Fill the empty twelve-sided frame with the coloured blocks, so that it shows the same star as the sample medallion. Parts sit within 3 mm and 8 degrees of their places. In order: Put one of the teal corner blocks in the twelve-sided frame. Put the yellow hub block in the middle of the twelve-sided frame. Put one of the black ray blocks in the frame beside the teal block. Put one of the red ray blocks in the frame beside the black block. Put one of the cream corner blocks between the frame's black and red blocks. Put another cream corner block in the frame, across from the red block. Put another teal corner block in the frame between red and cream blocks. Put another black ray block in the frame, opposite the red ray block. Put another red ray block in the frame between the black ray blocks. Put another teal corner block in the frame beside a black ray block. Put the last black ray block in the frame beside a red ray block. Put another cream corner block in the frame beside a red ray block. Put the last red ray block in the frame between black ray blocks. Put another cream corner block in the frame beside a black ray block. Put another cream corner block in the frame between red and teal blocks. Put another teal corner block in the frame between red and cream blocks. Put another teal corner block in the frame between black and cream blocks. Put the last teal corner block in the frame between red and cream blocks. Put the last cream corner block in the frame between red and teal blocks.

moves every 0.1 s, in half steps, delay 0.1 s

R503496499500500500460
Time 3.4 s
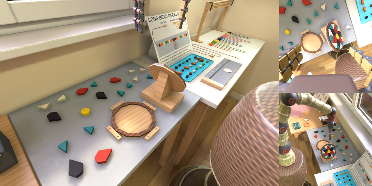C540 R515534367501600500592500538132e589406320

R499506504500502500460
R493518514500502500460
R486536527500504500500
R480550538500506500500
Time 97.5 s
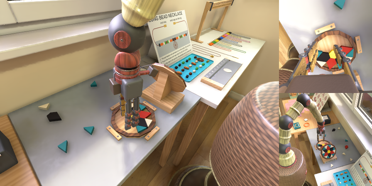C540 R489595328500600500454500589049e545436318

R402496514501512503500
R397498515501512503500
R397498516499514502500
R394498518499514502500
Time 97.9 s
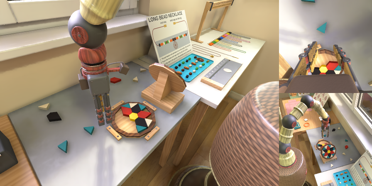C540 R467595332501600500462500593049e535444319

R393498520501514503500
R396498518501512503500
R401498516501512503500
R408498514501512503500
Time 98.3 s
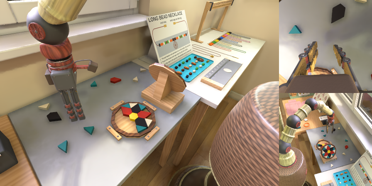C540 R444595336501600500472500596049e524456321

R417498513501510504500
R428498511501508504500
R449496507499508502500
R469496504
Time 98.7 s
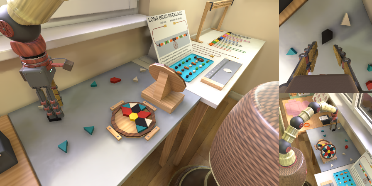C540 R426596339501600500479500598049e516470322

R487496502501502503500
hold
hold
hold
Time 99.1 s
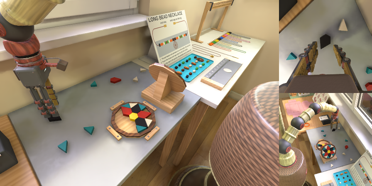C540 R423596339500600500481500598049e514474323

R502508501
R503518499
R503528499
R503526499
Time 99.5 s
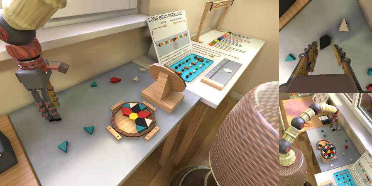C540 R423599339500600500480500598049e513475323

R504520499
R503512499
hold
hold
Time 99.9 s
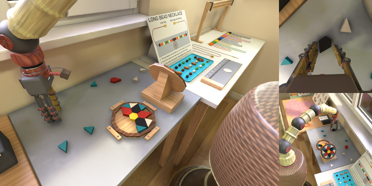C540 R423604339500600500480500598049e512478323

hold
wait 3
R503496499500500500485
hold
hold
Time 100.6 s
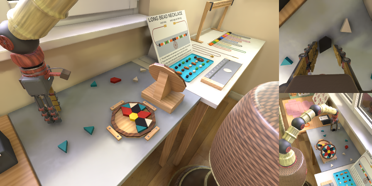C540 R423604339500600500480500598049e512479323

hold
hold
hold
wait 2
R504482499
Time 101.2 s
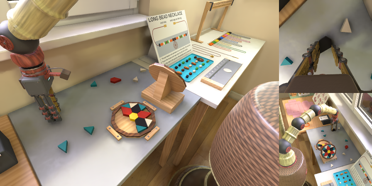C540 R423604339500600500480500598036e512479323

R504470499500502500500
R505472498500512500500
R510484497500520500500
R511486498500528500500
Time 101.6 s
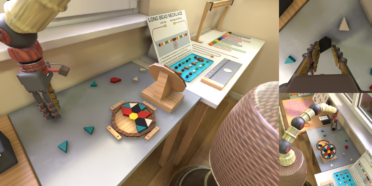C540 R423600339500600500486500599036e513476323

R515484499500532500500
R520484498500534500500
R522484497500536500500
R527484497500536500500
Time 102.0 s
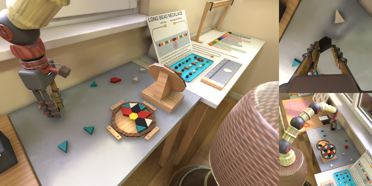C540 R426597339500600500510500599036e515472323

R531486496500536500500
R533490497500536500500
R536494496498536499500
R537494496498538499500
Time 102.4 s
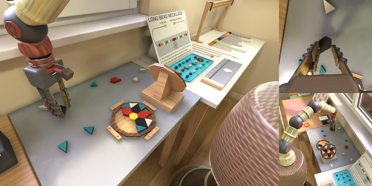C540 R432596338500600500537500593036e518466322

R539494497500538500500
R539494497500538500500
R540494495500538500500
R542498494501538498500
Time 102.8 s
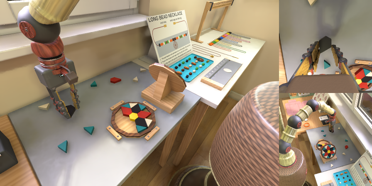C540 R440595338500600500561500579036e522461322

R544498495501538498500
R544498496500538500500
R544496496498538499500
R544496495498538499500
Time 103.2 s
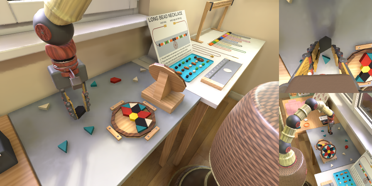C540 R449596337500600500581500558036e525456322

R544498495500538500500
R544498495500538500500
R544496495501538498500
R544496496501538498500
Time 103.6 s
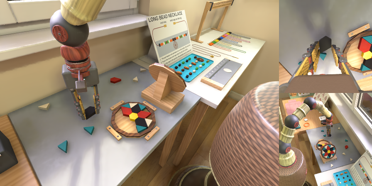C540 R458596336500600500595500533036e530451322

R542496496500538500500
R542498496500538500500
R542498494500538500500
R540498495500538500500
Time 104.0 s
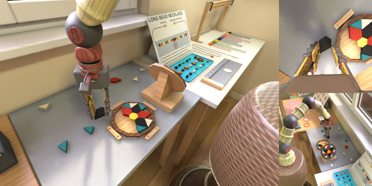C540 R467596335500600500600500504036e534447321

R540498495500538500500
R537498496498538499500
R536496496498538499500
R535498497500536500500
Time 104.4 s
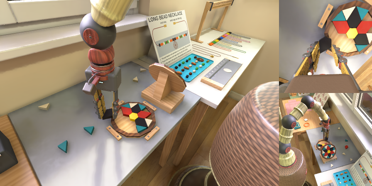C540 R475596335500600500597500476036e537444321

R533498497501536498500
R529496497500536500500
R527496497500534500500
R524496498500534500500
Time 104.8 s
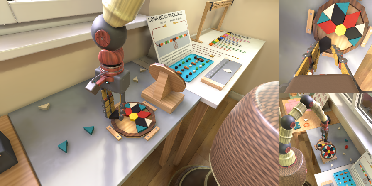C540 R481597334500600500587500451036e540441321

R522498497500534500500
R518498498500528500500
R511496498500520500500
R507496498500510500500
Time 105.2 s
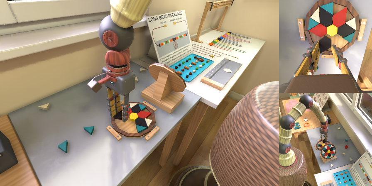C540 R485597334500600500574500432036e542440321

hold
hold
R503506499500502500500
R503514499
R504514499
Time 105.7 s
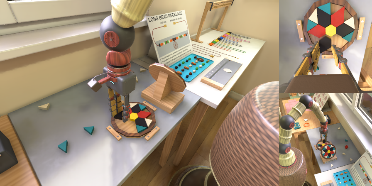C540 R485597334500600500571500430036e542440321

R506510502
R506508502
R504510501
R500508500
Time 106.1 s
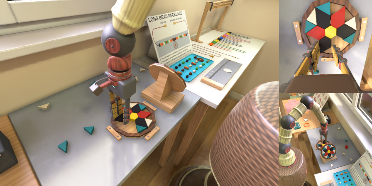C540 R486601334500600500571500430036e540442322

R501504498
R501498498
hold
hold
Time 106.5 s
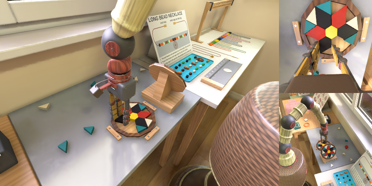C540 R485602334500600500571500430036e539443322

R503498499500500500505
hold
hold
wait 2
R502496501
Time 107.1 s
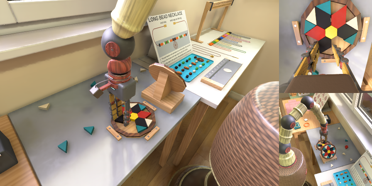C540 R485603334500600500571500430041e539444322

hold
hold
hold
R503484499500500500506
R504472501
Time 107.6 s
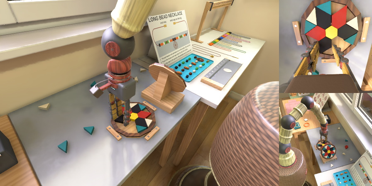C540 R485603334500600500571500430041e539444322

R506464519502496501500
R512464543500492500500
R517470572500488500500
R522482595500486500500
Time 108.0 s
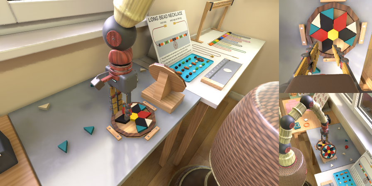C540 R486596339500600500573500432044e543440324

R525492604500482500500
R526498607500478500500
R526498605503476499500
R526498607503476499500
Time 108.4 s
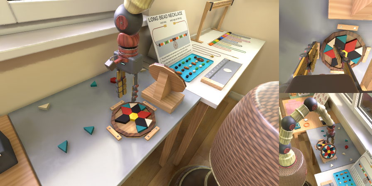C540 R491595360500600499582500442047e547440335

R526498607502474501500
R528500607502474501500
R525498609504474501500
R526498607503474499500
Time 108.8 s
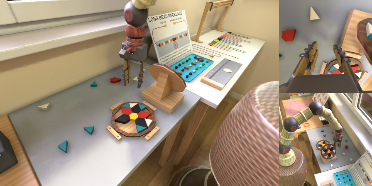C540 R496595383500600499591500459047e550443348

R526498607503474499500
R528498606502474501500
R533498605502476501500
R536498602503478499500
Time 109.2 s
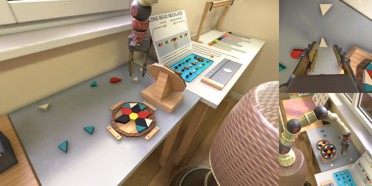C540 R501596407500600499597500477048e553447360

R534496589504482499500
R532496573502484501500
R524496551502486501500
R516496531502490501500
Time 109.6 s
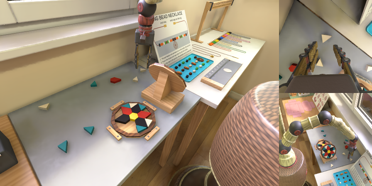C540 R508596426500600499600500491047e558452370

R509498512
hold
hold
hold
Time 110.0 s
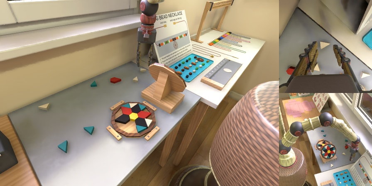C540 R510596431499600500600501496047e559453372

R503506499
R501518498
R501528498500498500500
R501528498
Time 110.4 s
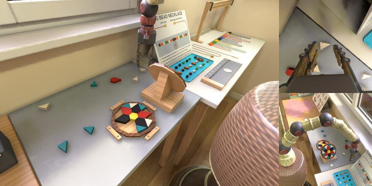C540 R510598431500600500600500496047e558455373

R503522499
R503512499
hold
R503498499
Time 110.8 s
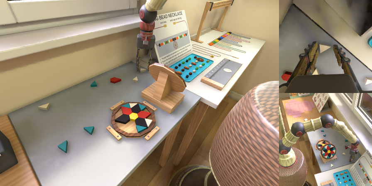C540 R509604431500600500600500497047e557458374

hold
hold
R503496499500500500485
hold
hold
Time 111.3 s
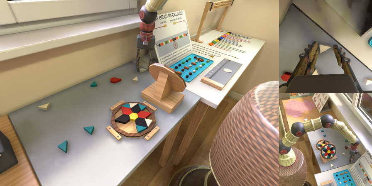C540 R509604431500600500600500497048e557458374

hold
hold
hold
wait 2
R503482499
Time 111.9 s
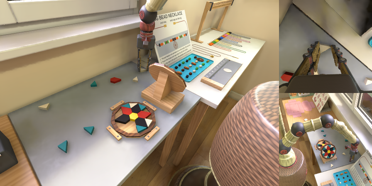C540 R509604431500600500600500497034e557458374

R501470496500498500500
R498466487500488500500
R495472473500476500500
R487476453500468500500
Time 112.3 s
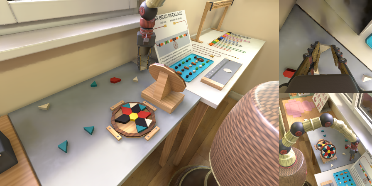C540 R509599430500600500600500500034e557455373

R480476438500464500500
R477484422500462500500
R475492415500462500500
R471498407500460500500
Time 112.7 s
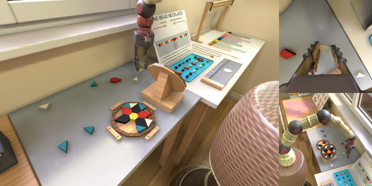C540 R505595417500600500597500526034e556449365

R469496402500460500500
R468498398498462499500
R469498396498462499500
R469498396497462501500
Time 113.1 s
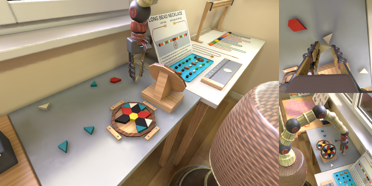C540 R498596396500600501585499553034e551445354

R467498395499462502500
R469500396500460500500
R470498400498460499500
R472498405497462501500
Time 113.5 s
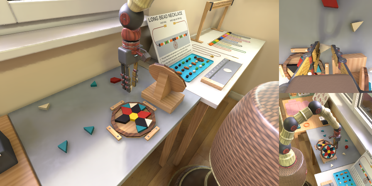C540 R491596374500600501566499575034e547443342

R474498410497462501500
R477498420497462501500
R480498431497462501500
R486498450500468500500
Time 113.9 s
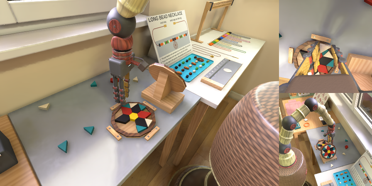C540 R485596355500600500542500591034e543442332

R490496467500478500500
R497496484497488501500
hold
hold
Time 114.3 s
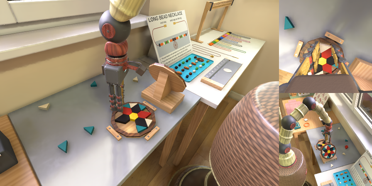C540 R482597347500600500525500597034e542442328

hold
R501506498
R503514499
R504516499
